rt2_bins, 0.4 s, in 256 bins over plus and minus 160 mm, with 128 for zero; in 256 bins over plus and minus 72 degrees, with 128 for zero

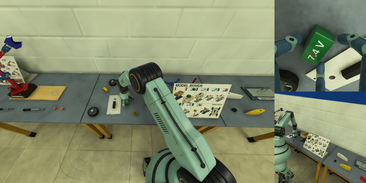R 520 279 29, -1 0 -100, -31 95 0, 70, tips 0 -43 147, 37 22 147, -37 22 147. Base. Camera 44 205 767, 62 -4 -78, -7 -100 0

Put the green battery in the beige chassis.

0 128 128 128 128 128 128 171 128 138 128 119 123 128 137 122 128 128 128 128
